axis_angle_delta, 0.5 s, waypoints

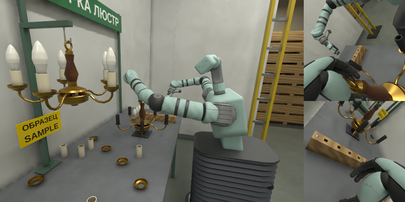R 462 -440 121, 0 0 -100, 50 87 0, 46, tips 13 10 105, 20 68 105, 5 68 106. L 572 3 239, 0 0 -100, 42 91 0, 32, tips 13 -18 104, 20 -62 105, 5 -62 105. Base. Camera 246 972 498, 25 -94 -24, -96 -26 2

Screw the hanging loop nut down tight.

right position: 0.0 0.0 0.0; rotation: -0.07 -0.15 -0.99 0.8; gripper: 4.6; thumb: 0.0 -0.1 0.0; index: 0.0 0.0 0.0; middle: 0.0 0.0 0.0
left position: -0.1 0.0 0.0; rotation: 0.00 0.01 1.00 49.7; gripper: 3.3; thumb: 0.0 0.1 0.0; index: 0.0 0.0 0.0; middle: 0.0 0.0 0.0
base: 0.0 -0.1 0.0
